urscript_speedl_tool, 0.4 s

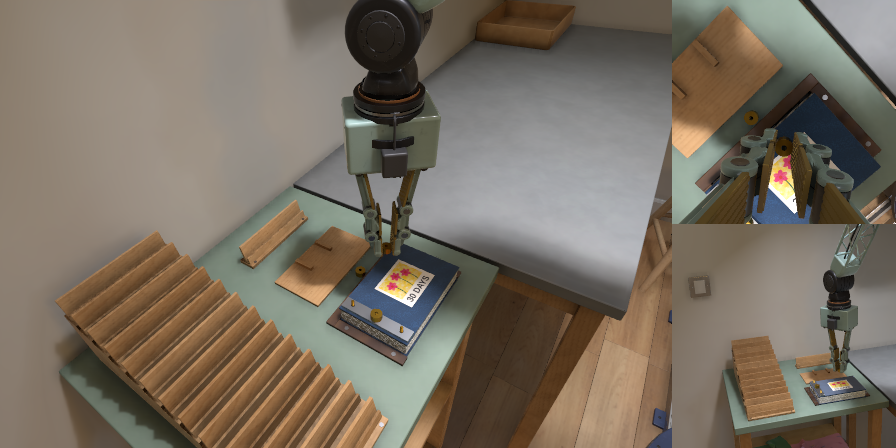R 51 481 504, 0 100 1, 100 0 5, 17. Base. Camera 574, -5 66 75, 100 7 0

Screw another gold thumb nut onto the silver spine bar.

speedl(in_tool([-0.191, -0.003, 0.000, 0.00, 0.01, -1.47]), a=5)
rq_move(255)
set_base([0.000, 0.000, 0.000])
